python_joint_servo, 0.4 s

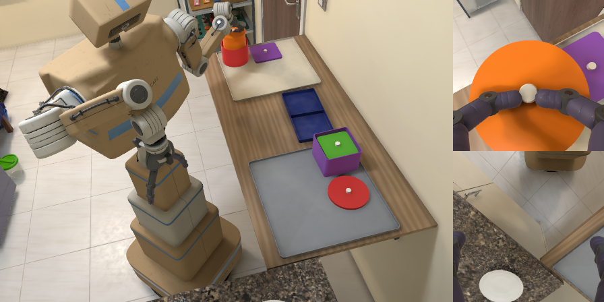R joints 127 27 -103 109 -84 32 79, 352 -208 1242, 0 0 -100, 0 100 0, 126, tips 0 -74 146, 0 74 147. L joints -16 17 91 109 32 -92 84, -106 753 1071, -21 56 -80, 94 35 0, 12, tips 0 14 130, 0 -14 131. Torso joints 669. Base. Camera 935 -612 2095, -44 51 -74, 81 58 -9
right.servo_j([2.216, 0.477, -1.803, 1.897, -1.462, 0.560, 1.385])
right.gripper.move(0.126)
right.move_thumb(0.000, -0.074, 0.146)
right.move_index(0.000, 0.074, 0.147)
left.servo_j([-0.280, 0.302, 1.581, 1.902, 0.558, -1.609, 1.458])
left.gripper.move(0.012)
left.move_thumb(0.000, 0.014, 0.130)
left.move_index(0.000, -0.014, 0.131)
torso.move(0.669)
base.move(0.000, 0.000, 0.000)

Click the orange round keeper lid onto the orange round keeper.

right.servo_j([2.216, 0.477, -1.803, 1.898, -1.462, 0.560, 1.385])
left.servo_j([-0.135, 0.241, 1.633, 1.801, 0.523, -1.410, 1.369])
left.gripper.move(0.000)
left.move_thumb(0.000, 0.002, 0.123)
left.move_index(0.000, 0.005, 0.120)
